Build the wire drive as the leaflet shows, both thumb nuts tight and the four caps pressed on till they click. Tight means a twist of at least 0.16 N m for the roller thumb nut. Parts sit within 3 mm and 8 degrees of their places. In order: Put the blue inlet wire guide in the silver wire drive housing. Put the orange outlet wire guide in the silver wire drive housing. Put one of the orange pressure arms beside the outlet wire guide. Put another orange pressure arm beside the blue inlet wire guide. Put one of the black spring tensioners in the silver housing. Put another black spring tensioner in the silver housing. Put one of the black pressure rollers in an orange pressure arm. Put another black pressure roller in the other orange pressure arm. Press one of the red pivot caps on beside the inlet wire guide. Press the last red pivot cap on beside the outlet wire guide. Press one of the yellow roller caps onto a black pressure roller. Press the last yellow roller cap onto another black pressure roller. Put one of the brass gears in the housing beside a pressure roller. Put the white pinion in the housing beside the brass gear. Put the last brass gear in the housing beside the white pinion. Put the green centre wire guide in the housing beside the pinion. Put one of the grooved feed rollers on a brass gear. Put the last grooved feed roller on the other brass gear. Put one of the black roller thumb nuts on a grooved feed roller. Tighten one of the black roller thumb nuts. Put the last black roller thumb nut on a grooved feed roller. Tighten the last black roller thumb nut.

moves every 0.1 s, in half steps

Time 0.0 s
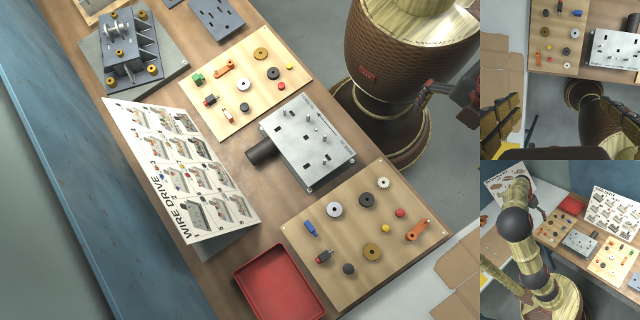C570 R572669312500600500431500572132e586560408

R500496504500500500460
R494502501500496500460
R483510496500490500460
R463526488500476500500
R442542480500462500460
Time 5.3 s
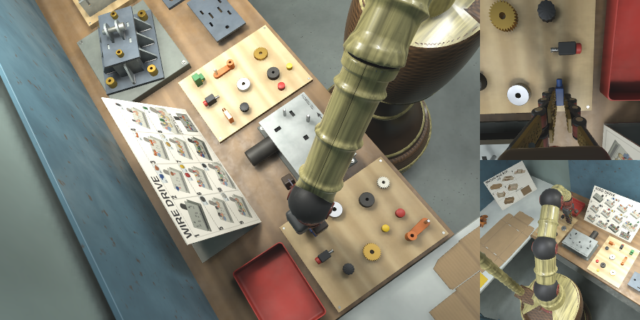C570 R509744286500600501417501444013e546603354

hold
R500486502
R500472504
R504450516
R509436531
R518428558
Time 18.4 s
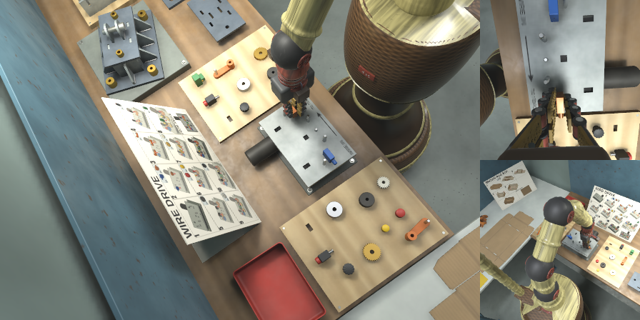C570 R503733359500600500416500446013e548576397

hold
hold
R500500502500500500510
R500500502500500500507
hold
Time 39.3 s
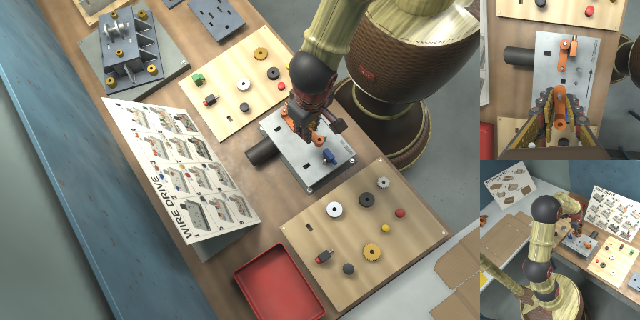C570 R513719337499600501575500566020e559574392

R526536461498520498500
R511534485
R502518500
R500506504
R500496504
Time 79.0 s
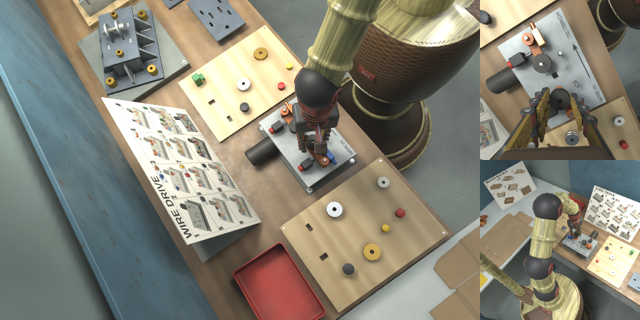C570 R514725334500600501599500513036e556576388

hold
R500502502498498500500
R500508502
R500508504
R498506502
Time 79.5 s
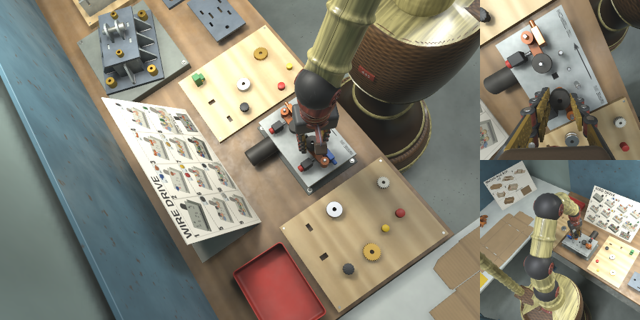C570 R514727334500600500599500514036e556577388

R500506502
R500512504
R500518504
R500524504
R500520504
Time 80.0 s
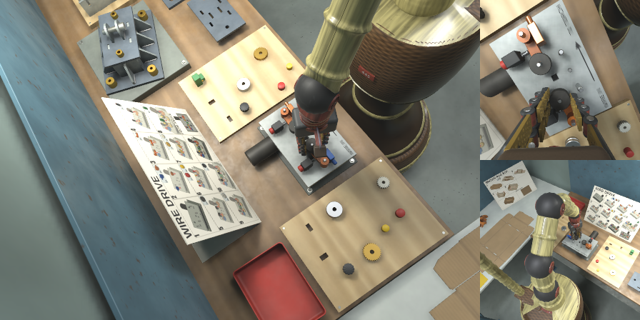C570 R514732334500600500599500514036e554579385

R500512504
R500502502
hold
hold
R500500502500500500510
R500500502500500500508
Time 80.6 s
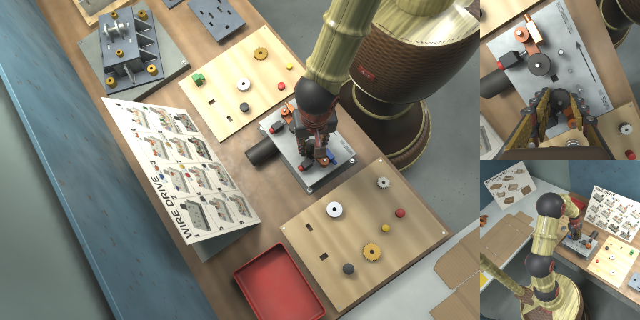C570 R514734334500600500599500514036e553580384

hold
hold
hold
hold
hold
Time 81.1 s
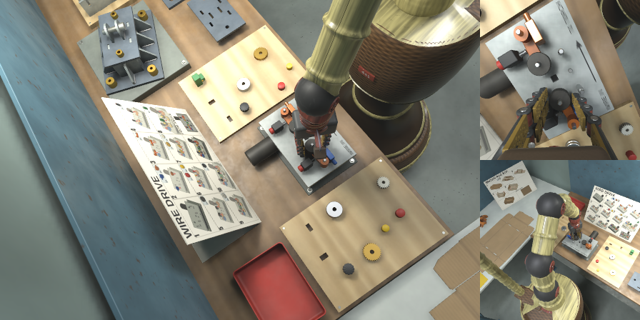C570 R514734334500600500599500514044e553581384

hold
R500486504
R500474502500500500496
R502454500500498500500
R510440497500496500500
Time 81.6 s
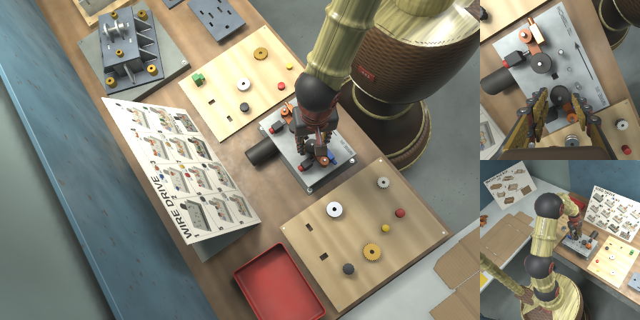C570 R514728334500600500599500515042e555578386

R530438481500486500500
R551450463500474500500
R567480447500466500500
R571504443500464498500
R573520442502462498500
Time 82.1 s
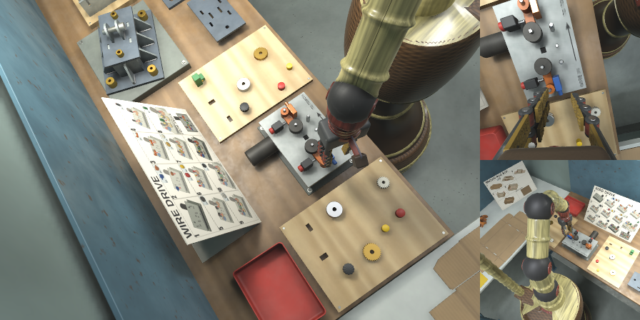C570 R527721324499600500594501535040e563575386

R573520442500462498500
R575522444498462498500
R575520444498462498500
R575520444498462498500
R575520442500462498500
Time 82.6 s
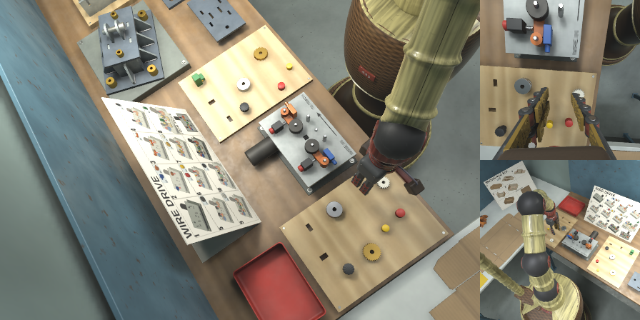C570 R548727308500600500574500567040e569579375

R573522442500462498500
R573522442498462498500
R569522447498466498500
R562522454498470498500
R541520468498478498500
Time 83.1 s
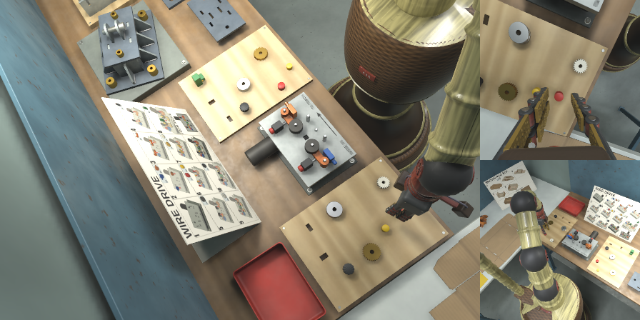C570 R565734294500600501551499586040e577586364

R522518484498486498500
R508510497
R502502502
hold
hold
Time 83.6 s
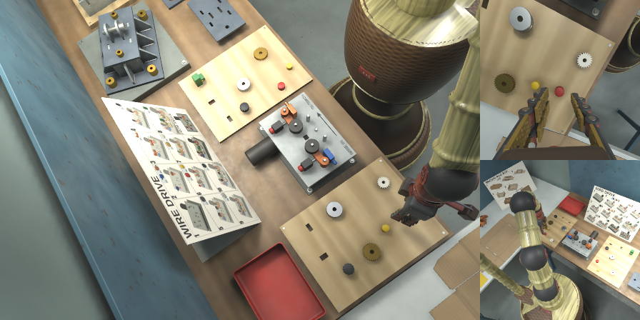C570 R567736292500600500547500588040e578588361

R500508502
R500520502
R500536502
R500542500
R500538502
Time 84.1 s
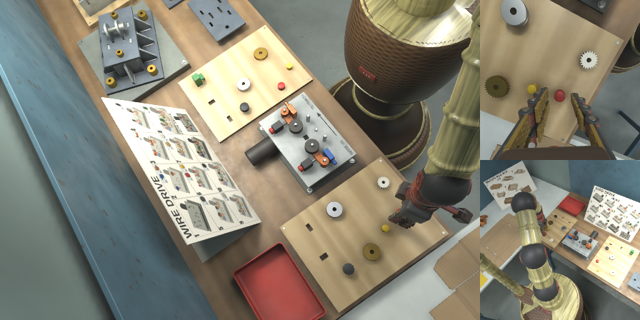C570 R567744292501600501548499588040e577592358

R500524502
R500510504
hold
hold
R500496502500500500472
